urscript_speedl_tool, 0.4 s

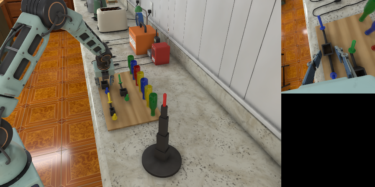R -212 633 997, -14 87 48, 96 0 28, 56. Base. Camera 680, -1 58 81, 100 2 0

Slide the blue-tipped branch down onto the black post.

speedl(in_tool([0.001, 0.001, 0.017, 0.00, 0.00, 0.00]), a=5)
rq_move(152)
set_base([0.000, 0.000, 0.000])
